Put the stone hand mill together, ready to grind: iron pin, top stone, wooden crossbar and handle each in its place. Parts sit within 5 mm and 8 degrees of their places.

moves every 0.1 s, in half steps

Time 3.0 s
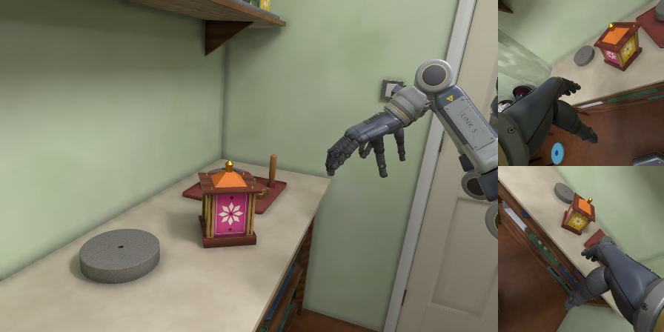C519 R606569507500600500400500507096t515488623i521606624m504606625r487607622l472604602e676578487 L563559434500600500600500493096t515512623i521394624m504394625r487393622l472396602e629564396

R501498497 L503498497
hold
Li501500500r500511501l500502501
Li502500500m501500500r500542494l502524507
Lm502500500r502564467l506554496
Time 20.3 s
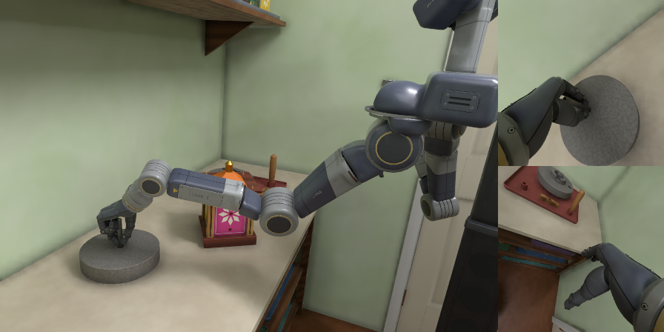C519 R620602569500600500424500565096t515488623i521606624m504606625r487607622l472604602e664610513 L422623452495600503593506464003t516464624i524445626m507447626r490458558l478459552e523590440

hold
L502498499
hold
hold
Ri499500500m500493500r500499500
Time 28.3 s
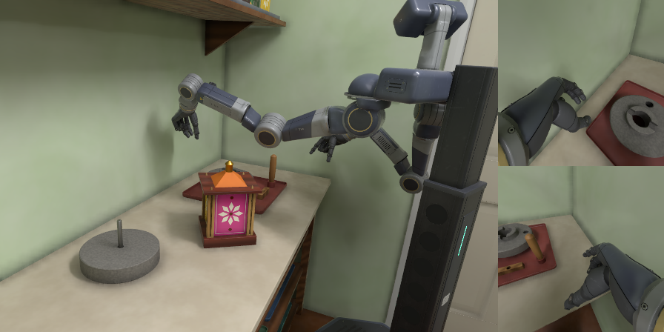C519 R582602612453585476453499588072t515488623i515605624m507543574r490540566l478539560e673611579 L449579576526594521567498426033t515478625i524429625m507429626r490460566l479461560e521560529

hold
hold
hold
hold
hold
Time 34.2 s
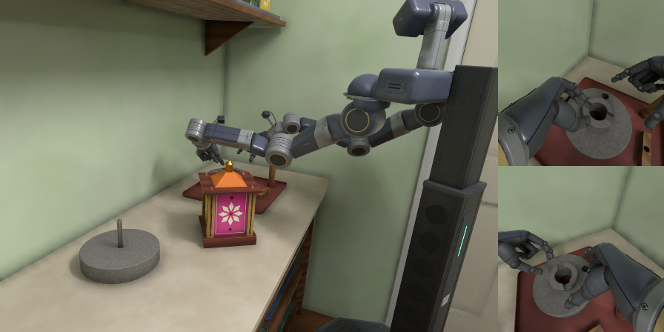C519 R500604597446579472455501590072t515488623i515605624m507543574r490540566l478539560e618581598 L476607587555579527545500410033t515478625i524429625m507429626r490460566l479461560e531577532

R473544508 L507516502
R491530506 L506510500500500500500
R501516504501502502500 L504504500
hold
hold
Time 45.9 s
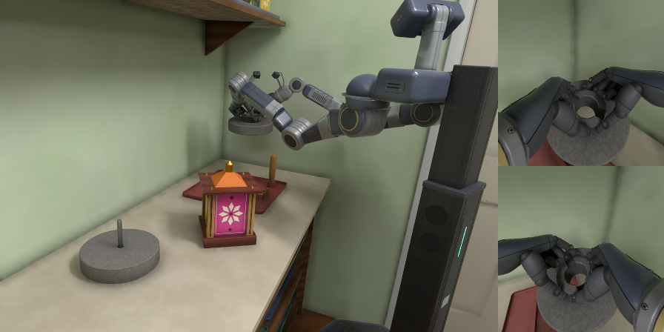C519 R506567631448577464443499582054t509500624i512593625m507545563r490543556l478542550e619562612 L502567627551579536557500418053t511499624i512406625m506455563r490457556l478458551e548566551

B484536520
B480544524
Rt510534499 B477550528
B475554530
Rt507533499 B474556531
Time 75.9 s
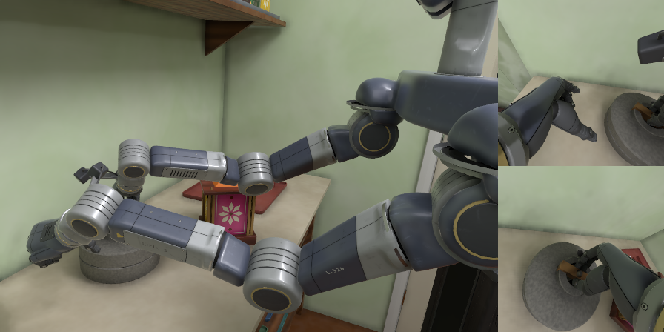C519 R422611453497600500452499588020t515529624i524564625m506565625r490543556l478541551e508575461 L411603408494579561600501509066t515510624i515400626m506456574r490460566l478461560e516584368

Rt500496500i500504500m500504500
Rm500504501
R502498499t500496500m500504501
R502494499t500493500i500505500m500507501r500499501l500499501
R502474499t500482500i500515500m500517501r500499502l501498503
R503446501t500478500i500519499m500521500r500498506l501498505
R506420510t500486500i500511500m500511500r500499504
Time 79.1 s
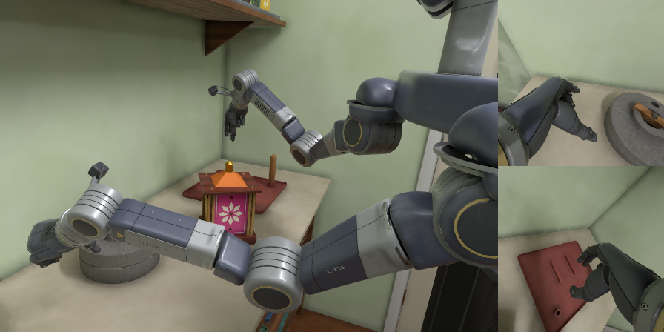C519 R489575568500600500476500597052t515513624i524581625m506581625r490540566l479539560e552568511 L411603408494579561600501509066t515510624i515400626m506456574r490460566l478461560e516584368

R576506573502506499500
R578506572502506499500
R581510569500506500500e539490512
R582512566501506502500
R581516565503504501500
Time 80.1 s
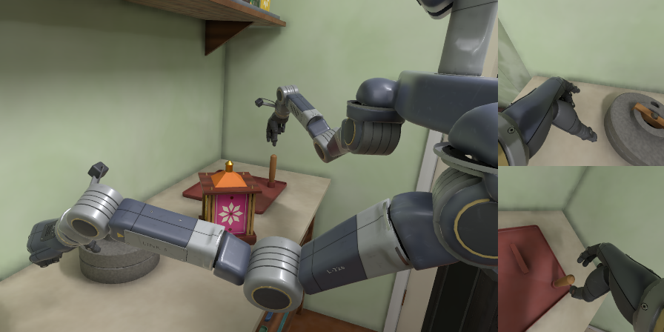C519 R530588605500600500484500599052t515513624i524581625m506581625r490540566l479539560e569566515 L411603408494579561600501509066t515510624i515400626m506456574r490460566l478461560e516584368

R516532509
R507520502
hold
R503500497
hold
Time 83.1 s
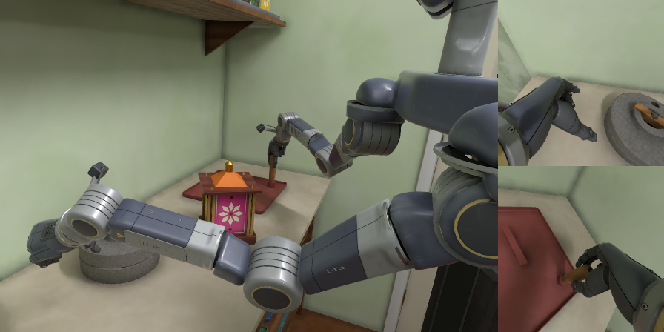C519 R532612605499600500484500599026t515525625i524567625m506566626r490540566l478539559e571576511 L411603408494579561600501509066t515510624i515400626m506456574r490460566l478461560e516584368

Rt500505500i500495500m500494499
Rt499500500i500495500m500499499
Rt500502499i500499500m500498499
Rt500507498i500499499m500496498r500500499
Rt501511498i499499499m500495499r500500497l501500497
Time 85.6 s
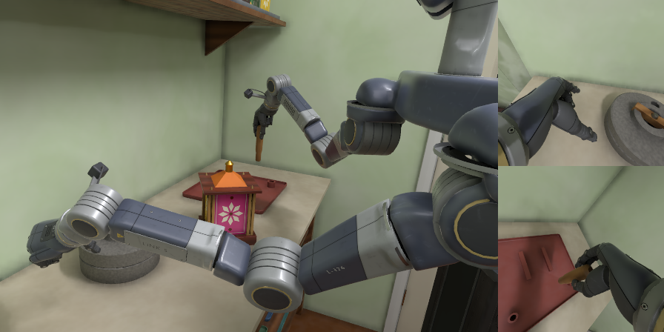C519 R513576584500600501470499595022t516527624i524565625m506564625r490543556l478542551e567569514 L411603408494579561600501509066t515510624i515400626m506456574r490460566l478461560e516584368

R435474423499484498500
R434476421497484499500
R435480423498482501500
R435482423500482500500
R436484420500482500500e467498494
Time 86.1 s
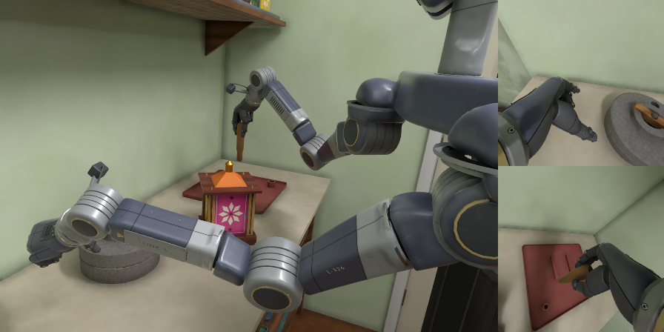C519 R494571563500600501454500589022t516527624i524565625m506564625r490543556l478542551e559571512 L411603408494579561600501509066t515510624i515400626m506456574r490460566l478461560e516584368

R434488421500482500500e467496494
R434490421500482500500
R434490421500480500500
R434490421500480500500
R433492419500482500500
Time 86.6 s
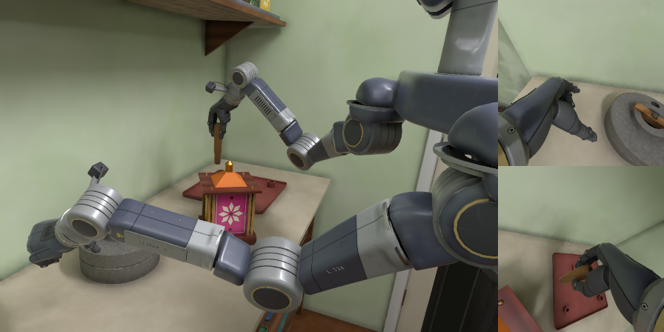C519 R475569541501600501439500579022t516527624i524565625m506564625r490543556l478542551e548570509 L411603408494579561600501509066t515510624i515400626m506456574r490460566l478461560e516584368

R436494420500482500500
R436496420500480500500t499509498i499496499e457490485
R434496421498480501500e457488485
R434498421499482503500e453490480
R434500421501482502500e454492475
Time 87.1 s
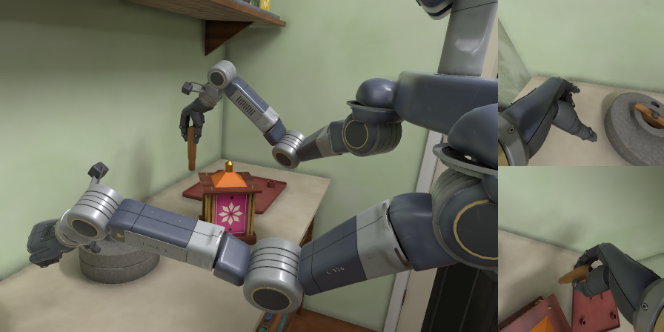C519 R456569519500600501426500567022t515527624i524564625m506564625r490543556l478542551e536568504 L411603408494579561600501509066t515510624i515400626m506456574r490460566l478461560e516584368

R434502421500482500500e452488472
R435504418500484500500e451488470
R435506418500484500500
R436510420500484500500
R437512422501486502500
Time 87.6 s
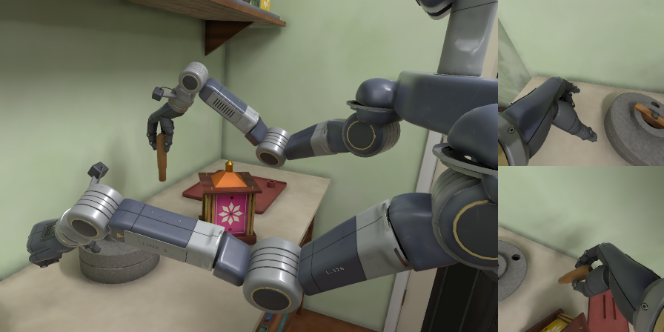C519 R437571497501600501416500554022t515527624i524564625m506564625r490543556l478542551e523565495 L411603408494579561600501509066t515510624i515400626m506456574r490460566l478461560e516584368

R437516422501486502500
R437520422501488502500
R439524423501488502500
R442530424500490500500e463484455
R444536430500494500500
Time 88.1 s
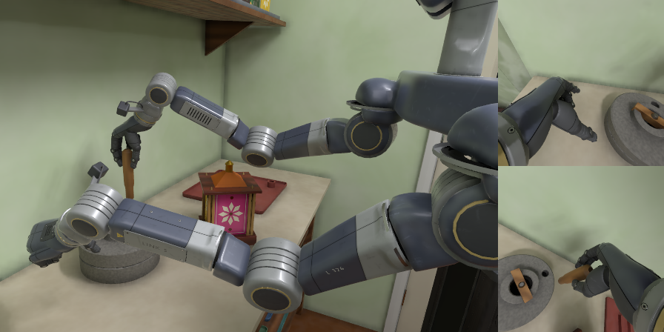C519 R419579476501600501411500545022t515527624i524564625m506564625r490543556l478542551e512562483 L411603408494579561600501509066t515510624i515400626m506456574r490460566l478461560e516584368

R456538444501496502500
R472536462
R488528481
R499518492
R503508497
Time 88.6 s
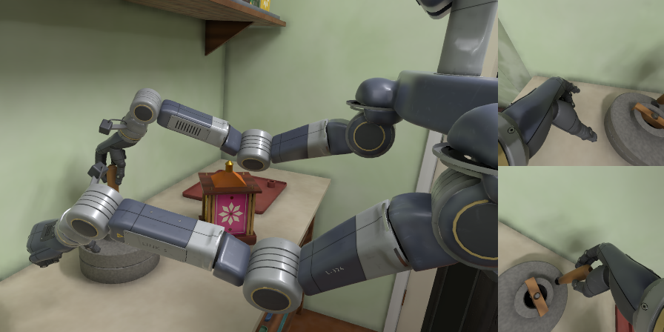C519 R413587469501600502410500544022t515527624i524564625m506564625r490543556l478542551e508563476 L411603408494579561600501509066t515510624i515400626m506456574r490460566l478461560e516584368

hold
hold
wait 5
R504508500498500501500
R503518501
R503520501498500501500
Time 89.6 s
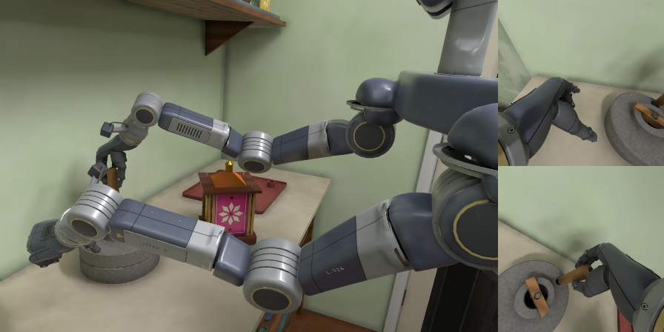C519 R413589469500600501410500544022t515527624i524564625m506564625r490543556l478542551e509565476 L411603408494579561600501509066t515510624i515400626m506456574r490460566l478461560e516584368

R504516499
R503514497
R503514497
R503518497
R502522499
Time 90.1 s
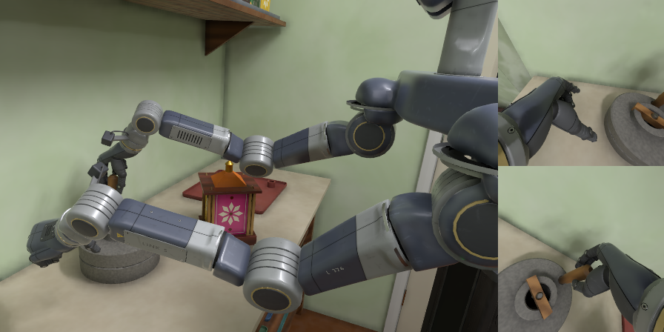C519 R413595469500600500410500544022t515527624i524564625m506564625r490543556l478542551e510567476 L411603408494579561600501509066t515510624i515400626m506456574r490460566l478461560e516584368

R502522499
R504518499
R504510499
hold
hold
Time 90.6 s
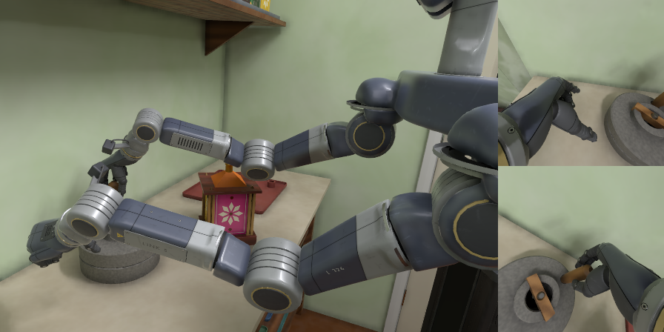C519 R413599469500600500410500544023t515526624i524565625m506564625r490543556l478542551e511569476 L411603408494579561600501509066t515510624i515400626m506456574r490460566l478461560e516584368

Rt500505499i500498499m500498499
Rt500499500i500499500m500499500
Rt500498500i500502500m500501500
Rt500497500i500503500m500503500
Rt500497500i500505500m500504500
Rt500494500i500507500m500509500r500499502l500499501
Rt500496500m500507500r501497503l500500503
Rr500498506l500499503
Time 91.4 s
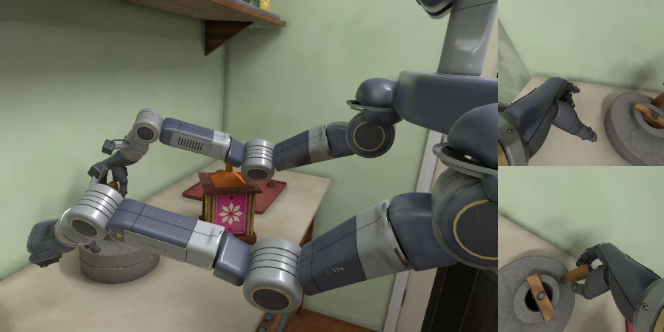C519 R413599469500600500410500544037t515520624i524572625m506572626r490541557l478541552e511570476 L411603408494579561600501509066t515510624i515400626m506456574r490460566l478461560e516584368

Rr500499504l501498506
Rr500500503
R503486497t500492500i500508501m500508500r500500502l500500503
R503466497t500488500i500513501m500512500r500500502l500500502
R501442497i500511500r500500502
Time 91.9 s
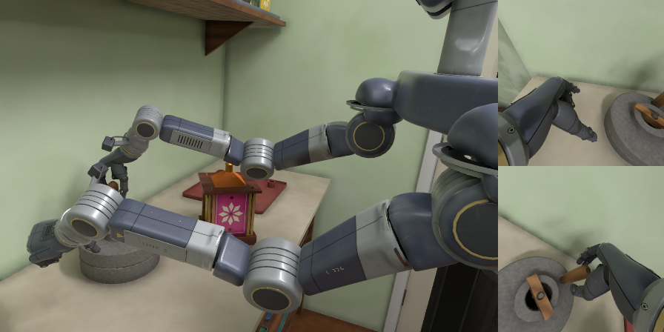C519 R413596469500600500410500544051t515514624i524580626m506580626r490540563l478540558e510568476 L411603408494579561600501509066t515510624i515400626m506456574r490460566l478461560e516584368

R501422497r500500502l501500501
R504410499r500500502l501500501e481448501
R505406496r500500502e484442502
R509412494
R511426489
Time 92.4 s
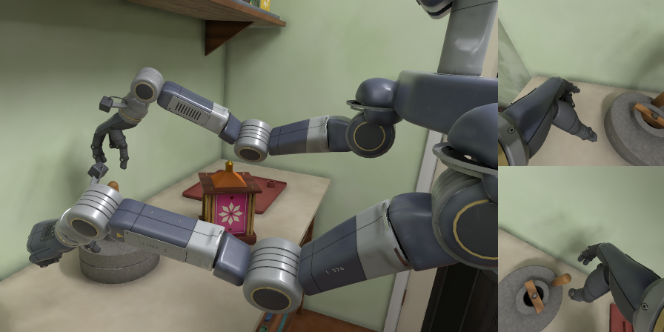C519 R413575469500600500410500544063t515508624i524585625m506586626r490540566l479539560e506555476 L411603408494579561600501509066t515510624i515400626m506456574r490460566l478461560e516584368

R519444482
R529462471
R540472459
R548474449
R548476449
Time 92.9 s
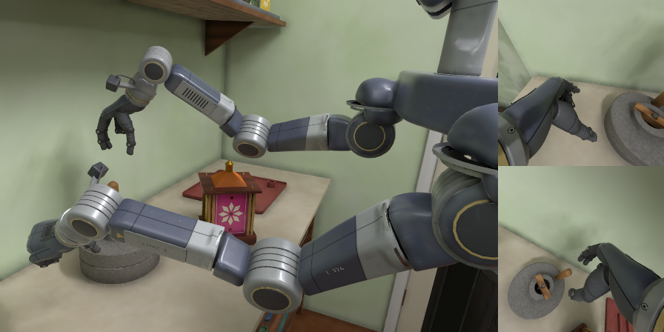C519 R422562460500600500410499544063t515508624i524585625m506586626r490540566l479539560e506554476 L411603408494579561600501509066t515510624i515400626m506456574r490460566l478461560e516584368

R541480456
R526486473
R511494489
R503498497
hold
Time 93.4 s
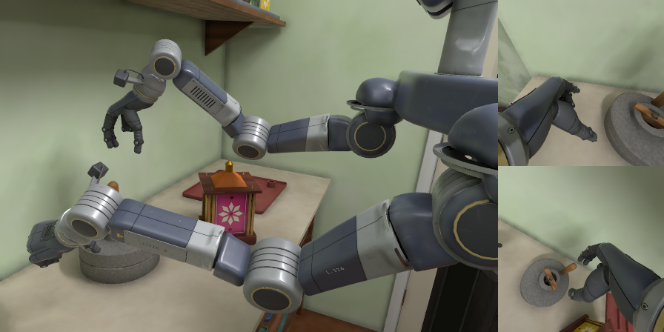C519 R427559454500600500410500544063t515508624i524585625m506586626r490540566l479539560e505554475 L411603408494579561600501509066t515510624i515400626m506456574r490460566l478461560e516584368

hold
hold
hold
hold
hold
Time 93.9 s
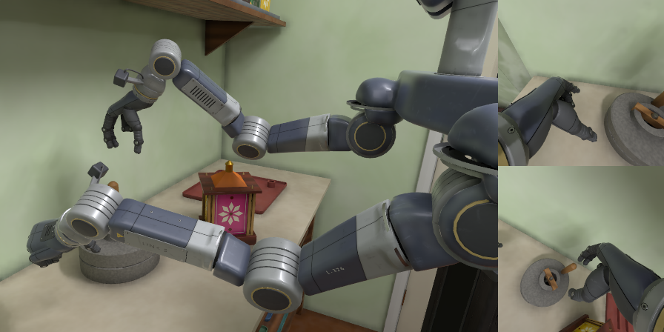C519 R427559454500600500410500544063t515508624i524585625m506586626r490540566l479539560e505554475 L411603408494579561600501509066t515510624i515400626m506456574r490460566l478461560e516584368

hold
hold
hold
hold
hold
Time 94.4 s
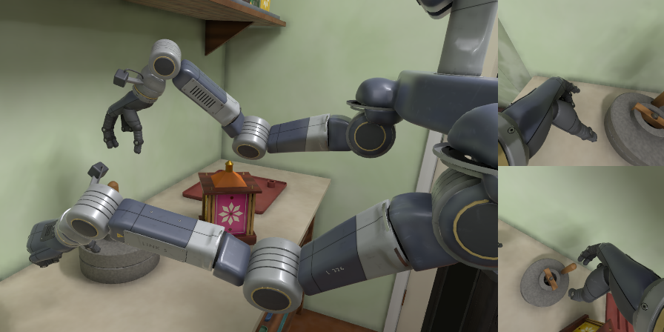C519 R427559454500600500410500544063t515508624i524585625m506586626r490540566l479539560e505554475 L411603408494579561600501509066t515510624i515400626m506456574r490460566l478461560e516584368

done
